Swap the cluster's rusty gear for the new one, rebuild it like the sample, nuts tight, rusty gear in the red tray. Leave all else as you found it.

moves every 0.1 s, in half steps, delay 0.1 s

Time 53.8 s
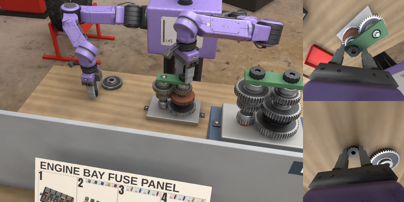C542 R432718508500600500520500598034e402660586 L527674478500600500451500587052e605640502

L500500500500500500460
L500500500500500500460
L500500500500500500490
L500500500500500500490
L500500500500500500490
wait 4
L500500500500458500500
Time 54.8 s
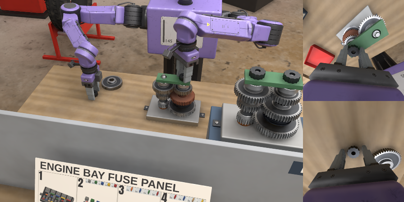C542 R432718508500600500520500598052e402660586 L527674478500600500451500587035e605640502

L500500500500414500500e503468514
L500500500500378500500
L500500500500364498500
L500500500500360498500e500446527
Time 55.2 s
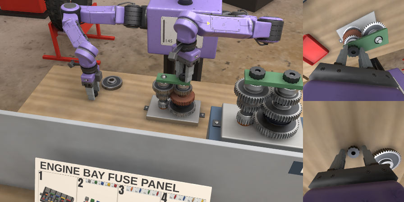C542 R432718508500600500520500598052e402660586 L527674478500600500424500565035e605637503

L500500500500360498500
L500500500500360498500
L500500500500360500500e492448533
L500500500500358500500
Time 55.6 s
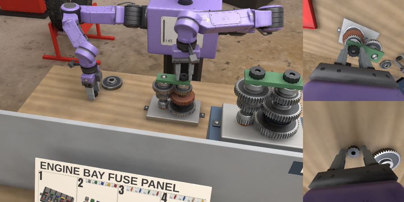C542 R432718508500600500520500598052e402659586 L527674478500600500400500493035e605628508

R500500500 L500500500500360500500e486452534
L498500500500360500500
L498500500500360500500
L498500500500360500500e476454539
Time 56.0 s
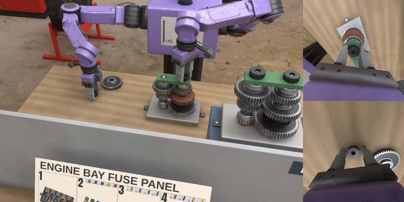C542 R432718508500600500520500598052e402660586 L527674478500600500434500425035e603619514

L498500500500358500500
L498500500500360500500
L498500500500360500500
L498500500500360500500e465462543
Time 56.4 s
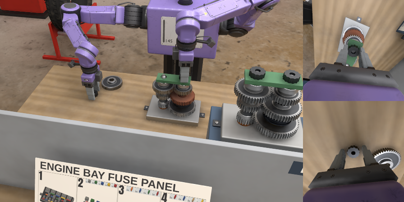C542 R433718508500600500520500598052e402660586 L527674478500600500506500400035e599612520

L498500500500360500500
L498500500500360500500
L498500500500360500500
L498500500500360500500
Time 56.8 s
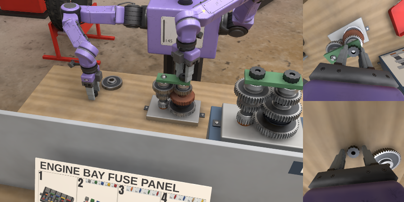C542 R432718508500600500520500598052e402660586 L527673478500600500574500433035e593606528

L498500499500360500500e454480546
L500500498500360500500
L500500498500358500500
L500500498500358500500
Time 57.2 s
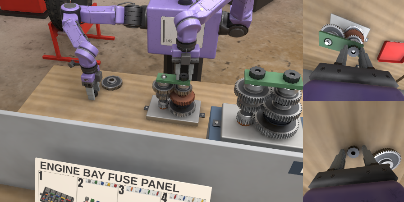C542 R432718508500600500520500598052e402660586 L527673478500600500600500505035e585602536

L500500498498366500510e458492537
L500500498498404500509
L500500500500446500500
L500500500500478500500
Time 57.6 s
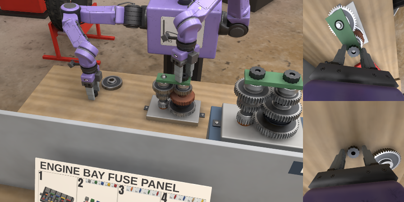C542 R432718508500600500520500598052e402660586 L527673478500600500572500570044e578600542

R500496500 L500500502500500500500
R500482500 L500500500500544500500
R500462500 L500500500500592500500
R506436499 L502500500500626500500
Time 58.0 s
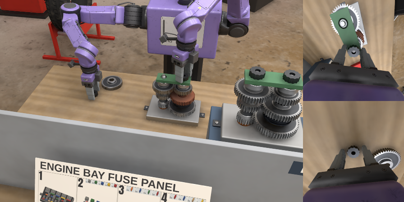C542 R432718508500600500520500598052e402660586 L527673478500600500569500572044e578600542

R514416497 L502500500500642500500e558514451
R529404491 L502500500500648500500
R542400488500500500510e508464467 L500500500500650500500
R553402483e512456458 L500498500500650500500
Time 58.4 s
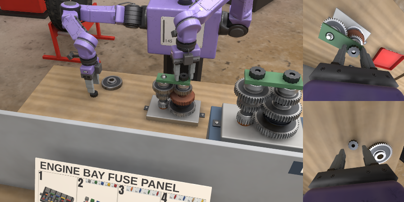C542 R435704507500600500520500598052e403655583 L527673478500600500600500497044e589603533

R564404483e517452451 L500500500500650500500
R567406480 L502500500500650500500
R569406479 L502500500500650500500
R569408479 L502500500500650500500e541544449
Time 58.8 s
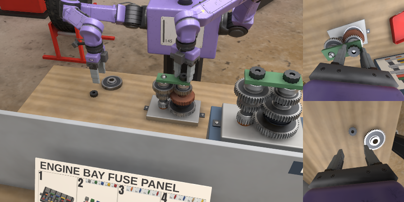C542 R443690504500600500520500598062e404649578 L527673478500600500573500431044e594607526

R567408480 L500500500500648500500
R566412482 L500500498500648500500
R560420483 L500498498500648500500e528552452
R549436488 L500498500500650500500
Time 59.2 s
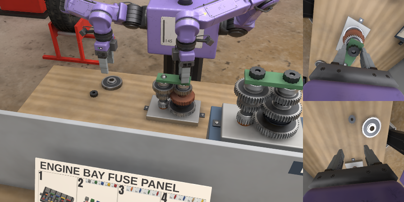C542 R454676501500600500520500598062e410639570 L527674478500600500498500400044e600614519

R535454490 L500500500500650500500
R519472493500500500500 L500500500500650500500e517554459
L500500500500650500500
R504496499 L500500500500650500500
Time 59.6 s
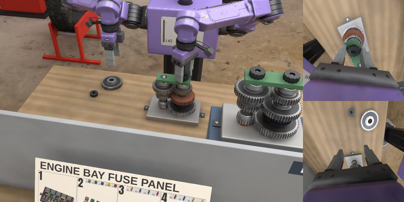C542 R461667499500600500520500598062e414632567 L527673478500600500425500434044e604622512

L500500500500650500500e506558466
L500500500500650500500
L500500500500650500500
L501500498500648500500e497560472
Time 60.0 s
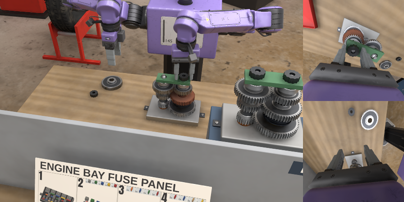C542 R461666499500600500520500598062e415631566 L527673478500600500401500512044e605631506

L502502500500648500500
L502502500500650500500
L500500500500642500500e486558477
L500500500500604500500
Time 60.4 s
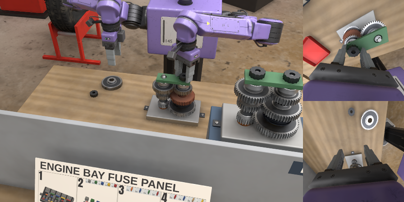C542 R461666499501600500520500598062e415631566 L527673478500600500442500581044e605640502

hold
L500500500500524500500
L500500500500508500460
L500500500500502500460
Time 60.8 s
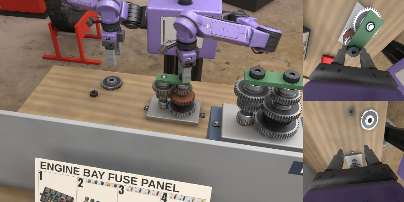C542 R461666499500600500520500598062e415631566 L527673478500600500483500599044e604646500

L500500500500500500490
L500500500500500500490
L500500500500500500490
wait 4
L500500500500454500500
L500500500500406500500
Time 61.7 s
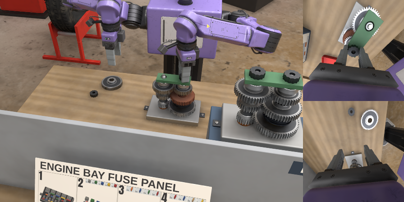C542 R461666499500600500520500598062e415631566 L527673478500600500483500599035e604646500

L500500500500370500500e509448518
L500500500500356500500
L500500500500352500500
L500500500500350500500e503442528
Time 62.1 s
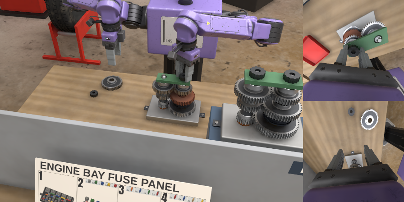C542 R461666499500600500520500598062e415631566 L527673478500600500425500566035e605639502

L500500500500350500500
L500500500500350500500
L500500500500350500500e493446532
L500500500500350500500
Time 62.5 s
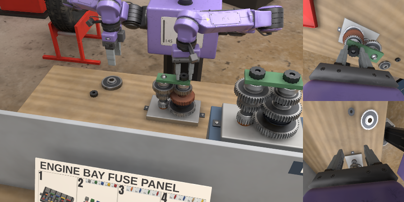C542 R461666499500600500520500598062e415631566 L527673478500600500401500489035e605629507

L498500500500350500500
L498500500500350500500e486448536
L498500500500350500500
R498500500 L498500500500350500500
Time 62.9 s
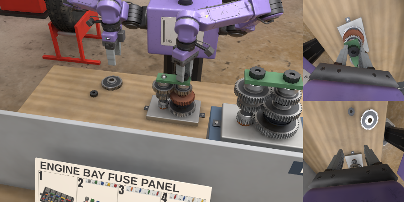C542 R461666499500600500520500598062e415631566 L527673478500600500450500413035e603618514

L498500500500350500500e476452545
L498500500500350500500
L498500500500350500500
L498500500500350500500e465458550
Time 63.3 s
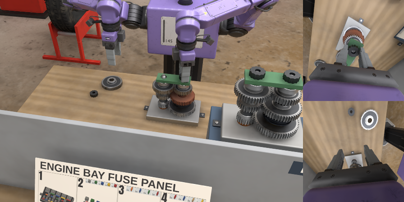C542 R461666499500600500520500598062e415631566 L527673478500600500520500402035e599612520

L498500500500348500500
L498500500500348500500
L498500500500350500500e455468550
L498500499500350500500
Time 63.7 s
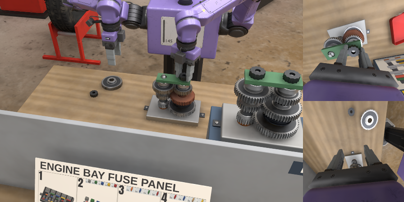C542 R461666499500600500520500598062e415631566 L527673478500600500586500450035e593606528

L500500498500350500500
L500500498500350500500
L500500498500350498500e444486549
L500500498500358498510
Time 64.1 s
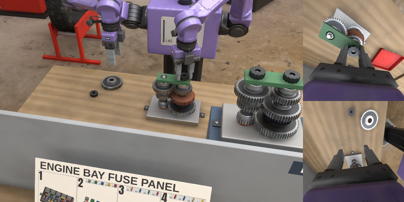C542 R461666499500600500520500598062e415631566 L527673478500600500595500530035e585602536

L500500498500396498509
L500500500500448500500
L500500502498522500500
L502500501500584500500
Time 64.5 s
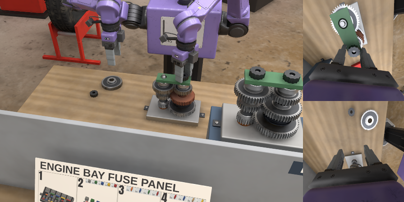C542 R461666499501600500520500598062e415631566 L527673478500600500567500574044e578600542

L500500500500626500500
L500500498500642500500e556514449
L500500498500648500500
L502500500500650500500
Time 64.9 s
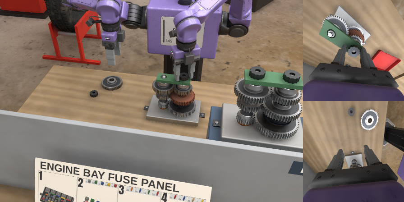C542 R461666499501600500520500598062e415631566 L527673478500600500598500518044e584601537

L500500500500650500500
L500500500500650500500e551532447
L500500500500650500500
L502498500500650500500
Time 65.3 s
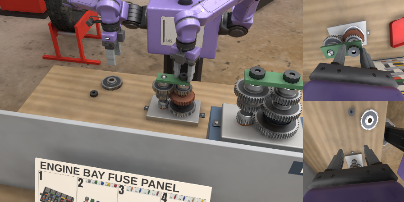C542 R461666499501600500520500598062e415631566 L527673478500600500579500439044e592605529

L502498500500650500500e541544449
L500500500500648500500
L500500500500648500500
L500500498500648500500e528550452
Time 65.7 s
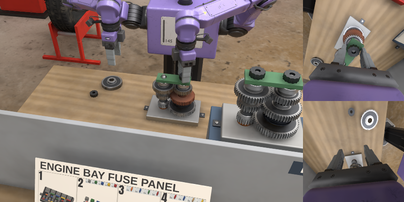C542 R461666499501600500520500598062e415631566 L527673478500600500508500400044e599612520

L500500500500650500500
L500500500500650500500
L502500500500650500500e517556459
L502500500500650500500
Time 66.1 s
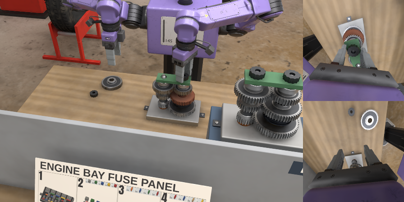C542 R461666499501600500520500598062e415631566 L527673478500600500425500434044e604622512

L500500500500650500500
L500500500500650500500e506558466
L500500500500650500500
L500500500500648500500
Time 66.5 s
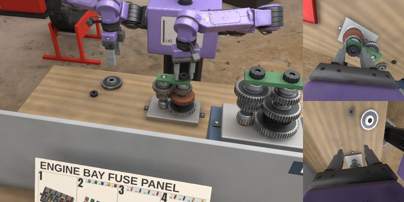C542 R461666499500600500520500598062e415631566 L527673478500600500400500502044e605628507

L501500498500648500500e499560471
L500500500500650500500
L500502500500650500500
L500502500500642500500e490558478
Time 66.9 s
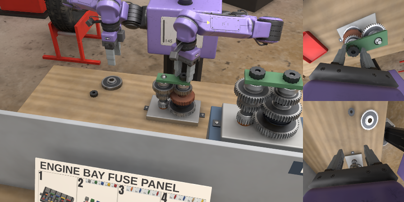C542 R461666499500600500520500598062e415631566 L527673478500600500434500575044e605638503

L500500500500604500500
hold
L500500500
L500500500500506500460
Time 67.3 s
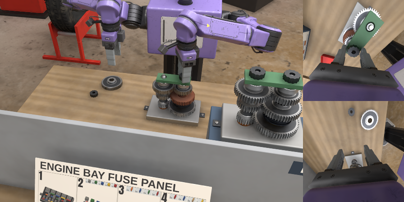C542 R461666499500600500520500598062e415631566 L527673478500600500482500598044e604645500

L500500500500502500460
L500500500500500500461
hold
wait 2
L500500500500454500500
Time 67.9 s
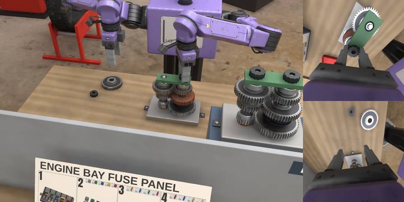C542 R461666499500600500520500598062e415631566 L527673478500600500484500599034e604645500

L500500500500408500500e507464513
L500500500500370500500
L500500500500356500500e508446523
L500500500500352500500
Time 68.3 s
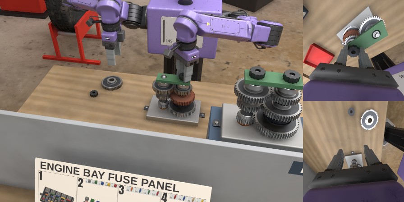C542 R461666499500600500520500598062e415631566 L527673478500600500440500580034e604641501

L500500500500350500500
L500500500500350500500e501442529
L500500500500350500500
L500500500500350500500
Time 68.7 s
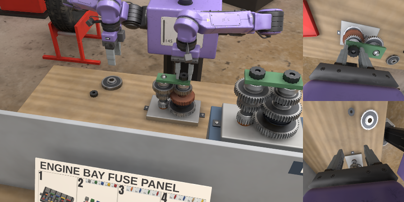C542 R461666499500600500520500598062e415631566 L527673478500600499400500510034e605631506

L500500500500350500500e490446535
L498500500500350500500
L498500500500350500500
L498500500500350500500e483450539
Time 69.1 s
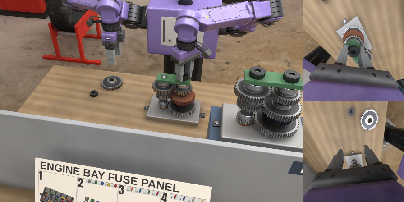C542 R461666499500600500520500598062e415631566 L527673478500600500433500426034e603620513

L498500500500350500500
L498500500500350500500
L498500500500350500500e472454546
L498500500500350500500
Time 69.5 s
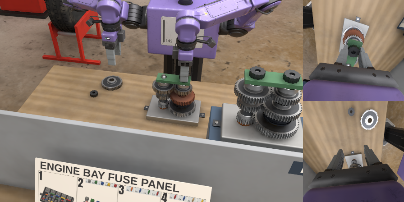C542 R461666499500600500520500598062e415631566 L527673478500600500500500400034e601614518

L498500500500350500500
L498500500500350500500e459460551
L498500499500350500500
L498500499500350500500
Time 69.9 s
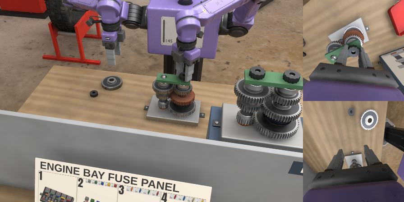C542 R461666499500600500520500598062e415631566 L527673478500600500574500433034e595607526

L498500499500350500500e451474551
L498500499500350500500
L500500498500350500500
L500500498500350500500
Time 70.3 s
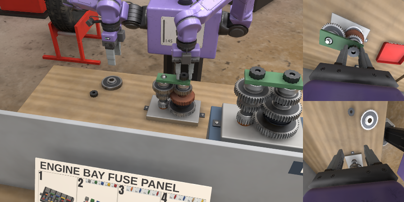C542 R461666499500600500520500598062e415631566 L527673478500600500600500509034e587602534

L500500498498356499510e447490546
L500500498498396499500
L500500498498440499500
L500500500500476500500
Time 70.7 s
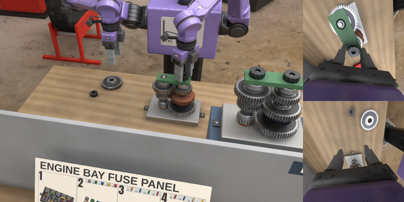C542 R461666499500600500520500598062e415631566 L527673478500600500569500572044e579600541

L500500500500500500500
L502500501500546500500
L500500500500592500500
L500500500500626500500
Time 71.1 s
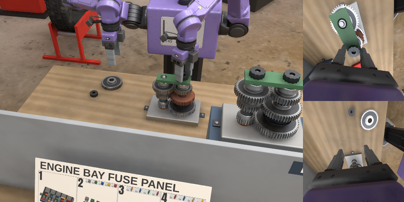C542 R461666499501600500520500598062e415631566 L527673478500600500578500562044e580601541

L500500500500642500500
L502500500500648500500
L502500500500650500500e557522445
L500500500500650500500
